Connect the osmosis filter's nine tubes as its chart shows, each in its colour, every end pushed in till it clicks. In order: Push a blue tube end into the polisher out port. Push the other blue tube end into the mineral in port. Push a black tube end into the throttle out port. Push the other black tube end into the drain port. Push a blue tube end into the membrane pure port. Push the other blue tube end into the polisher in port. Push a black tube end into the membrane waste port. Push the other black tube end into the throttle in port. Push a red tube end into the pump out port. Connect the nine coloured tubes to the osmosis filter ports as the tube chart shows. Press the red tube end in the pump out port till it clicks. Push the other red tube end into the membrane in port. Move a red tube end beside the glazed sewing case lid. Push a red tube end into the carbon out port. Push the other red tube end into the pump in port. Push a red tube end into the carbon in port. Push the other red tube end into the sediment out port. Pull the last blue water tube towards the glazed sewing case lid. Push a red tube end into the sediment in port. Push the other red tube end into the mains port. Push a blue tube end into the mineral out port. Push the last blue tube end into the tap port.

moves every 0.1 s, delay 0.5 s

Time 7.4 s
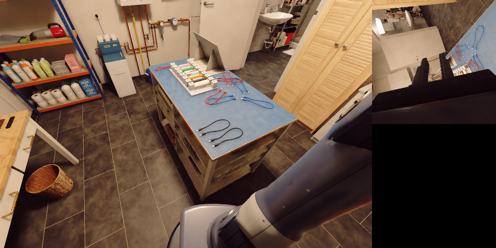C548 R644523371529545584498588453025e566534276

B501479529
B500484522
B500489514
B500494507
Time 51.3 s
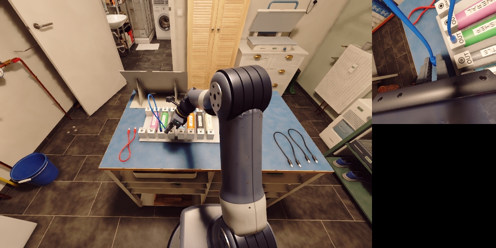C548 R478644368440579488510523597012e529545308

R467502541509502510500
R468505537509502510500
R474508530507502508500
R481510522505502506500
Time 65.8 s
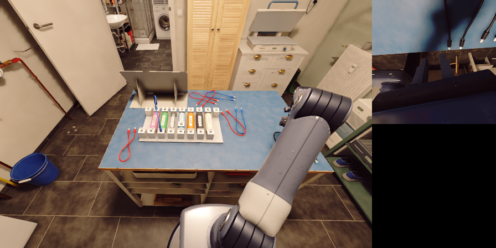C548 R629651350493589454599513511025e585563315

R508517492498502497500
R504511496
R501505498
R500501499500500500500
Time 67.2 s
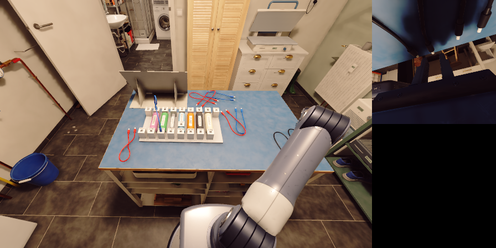C548 R648668336498581441600500496025e598579317

R500503503499500500500
R500507506498500500500
R499512506497499500500
R500514504
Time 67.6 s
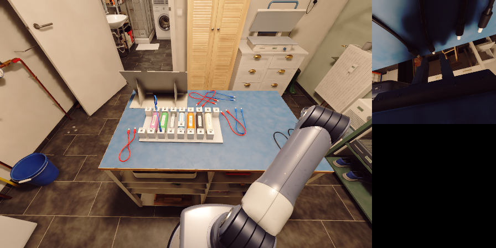C548 R647668336498581441600500496025e598578317

R500512502499500500500
R500507500
R499503499
hold
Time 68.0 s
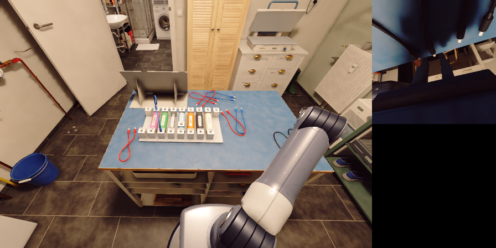C548 R647669337498580440600500496025e599581318

hold
R500499499500500500475
hold
hold
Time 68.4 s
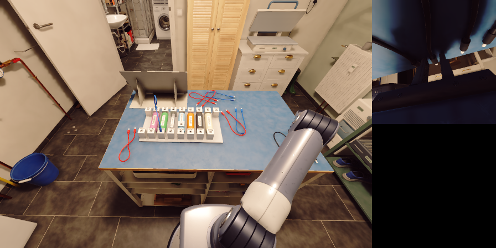C548 R647674339498578438600500496025e599586320

hold
R499500500
hold
hold
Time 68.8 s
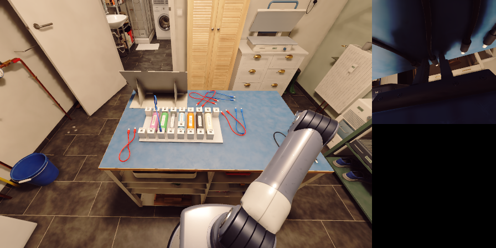C548 R647675339498578438600500496018e600586320

R499496500
R497491502501499501500
R494483504502498502500
R490476506503496504500
R483471508505494507500
R478470509506492509500
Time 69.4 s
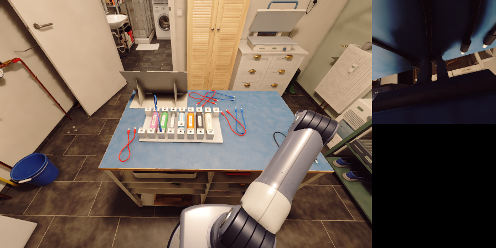C548 R647675339498578438600500496012e600586320

R474472509507490510500
R471476508508489512500
R470479507508489512500
R470482506508489512500
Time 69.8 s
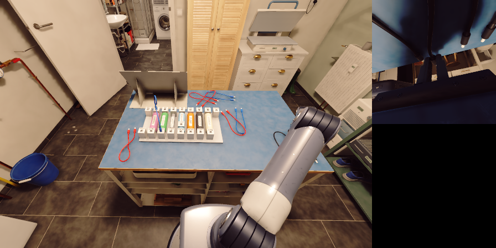C548 R645668341497580440600503500012e597581319

R470484506509489512500
R469485506509489513500
R469486505508489512500
R469486505508488512500
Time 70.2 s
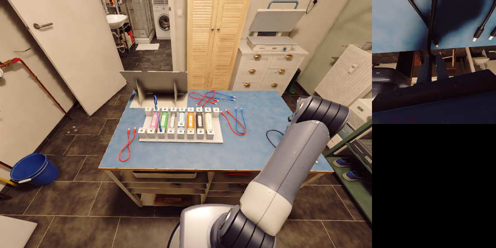C548 R634657345493585448597517515012e591569316

R468486505509489512500
R467486505509489513500
R466485505508489513500
R465485506508489512500
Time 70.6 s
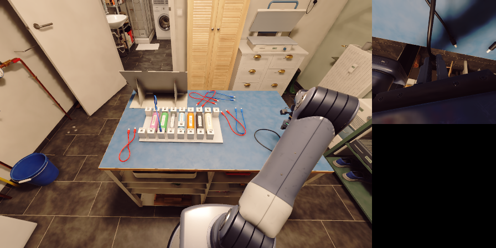C548 R621650348485589457589531534012e584560312

R464484506509489512500
R462483506509488512500
R461483506508488512500
R461482506508489512500
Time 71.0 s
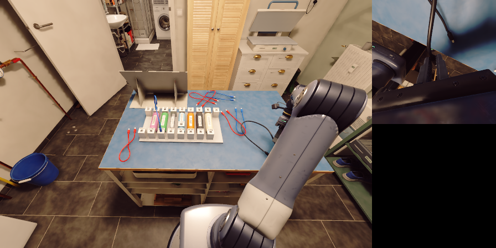C548 R607644350476590465574541554012e578553308

R459481506508489513500
R458481506508489513500
R456480506508489513500
R454479506509489512500
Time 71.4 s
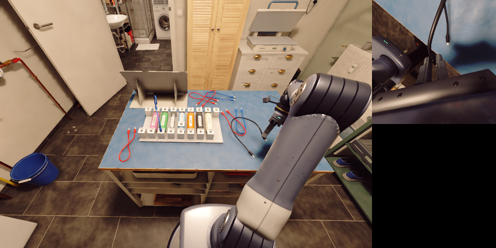C548 R591637353465589471555544571012e572547305

R454479506509489512500
R453478506508489512500
R453477507508489512500
R453477507508490511500
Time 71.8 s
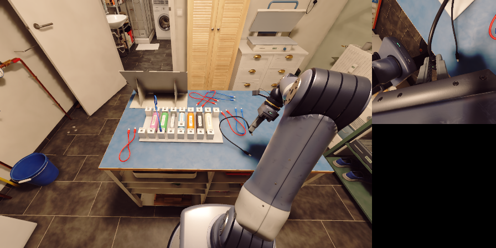C548 R574629356454585475534543583012e565543302

R453478506507490511500
R453478506507491511500
R455478506506492510500
R456478506506492509500
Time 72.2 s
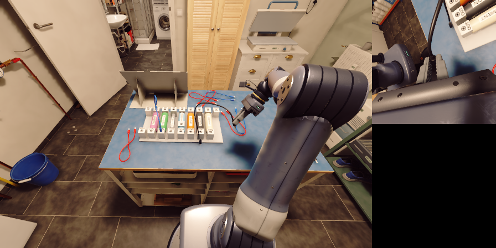C548 R553620359443579476512536592012e559540300

R456479506506492509500
R457479505506492509500
R457479505505493508500
R457479505505493508500
